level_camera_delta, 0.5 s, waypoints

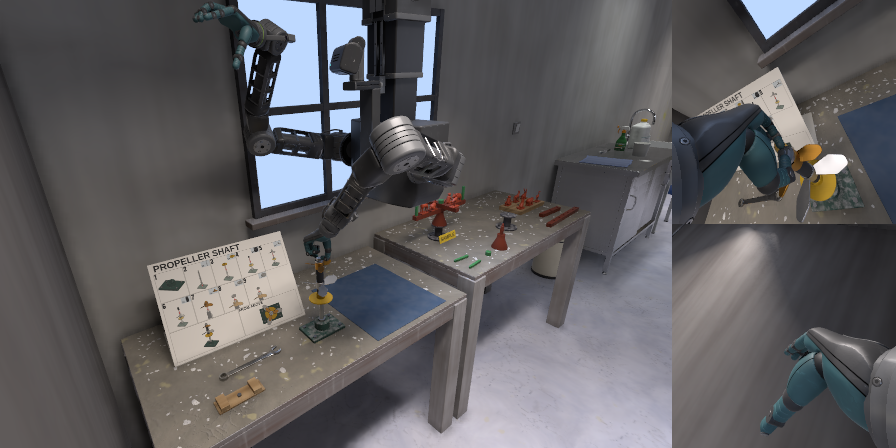R -259 -85 925, -31 57 -76, -33 -81 -48, 96, tips 15 -12 123, 21 106 124, 4 106 125, -13 107 122. L -76 574 1100, -1 100 0, 79 1 -61, 5, tips 18 -32 106, 18 -60 108, 7 -44 64, -10 -42 57. Base. Camera 851, -1 37 93, 100 3 0

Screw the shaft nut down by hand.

R500500500 L500502504501616500495t500493497i501509495m500500499r500499499 B500500500
